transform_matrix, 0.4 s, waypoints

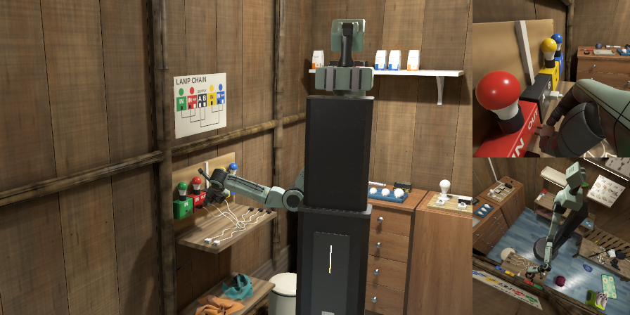R 214 640 127, 16 59 -79, 96 -27 -1, 9, tips 19 36 148, 21 75 150, 8 54 77, -13 51 68. Base. Camera -1783 -185 843, 92 32 -22, 32 -95 0
matrix: 0.219 0.963 0.155 0.214 0.764 -0.268 0.587 0.640 0.607 -0.009 -0.795 0.127; gripper: 0.009; thumb: 0.019 0.036 0.148; index: 0.021 0.075 0.150; middle: 0.008 0.054 0.077; ring: -0.013 0.051 0.068
base: 0.000 0.000 0.000

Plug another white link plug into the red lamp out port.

matrix: 0.261 0.953 0.153 0.214 0.752 -0.300 0.587 0.647 0.605 -0.039 -0.795 0.126; gripper: 0.000; thumb: 0.020 0.047 0.146; index: 0.023 0.063 0.147; ring: -0.013 0.052 0.067
